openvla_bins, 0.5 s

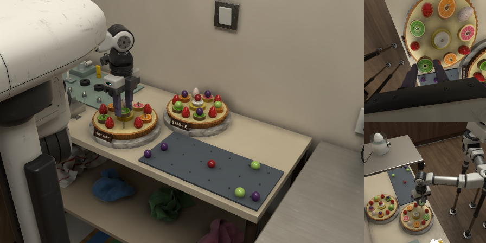R -178 -38 1254, -3 86 51, 55 -41 73, 40. Base. Camera 729, 3 -86 -51

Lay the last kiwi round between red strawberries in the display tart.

127 132 131 128 128 128 64 128 128 128
